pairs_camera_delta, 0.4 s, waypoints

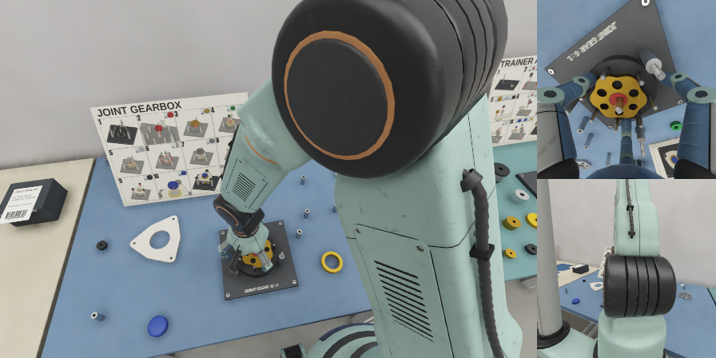R -44 188 671, 3 59 81, -65 -60 46, 96, tips 0 -55 146, 50 29 146, -48 28 147. Base. Camera 700, 0 -60 -80

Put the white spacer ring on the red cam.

position x=+0 y=-8 z=-11 grip=-2 thumb thumb_x=+0 thumb_y=-1 thumb_z=+0 index index_x=-2 index_y=-1 index_z=+0 middle middle_x=+0 middle_y=+0 middle_z=+0 | base forward=+0 left=+0 turn_left=+0.0
